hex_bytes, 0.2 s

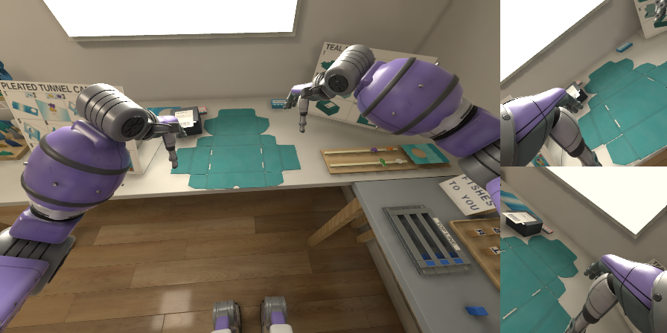R 146 345 459, -4 100 5, -29 -6 96, 96, tips 15 -12 123, 21 106 124, 4 106 125, -13 107 122. L -210 361 333, 0 100 0, 7 0 -100, 96, tips 15 12 123, 21 -106 124, 4 -106 125, -12 -107 122. Base. Camera 1328, 0 80 59, 100 0 0

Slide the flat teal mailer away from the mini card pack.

80487A7CA7F37D07EC000800800800800800800800800800800800800800800800800800800000800800800800800800800800800800800800800800800
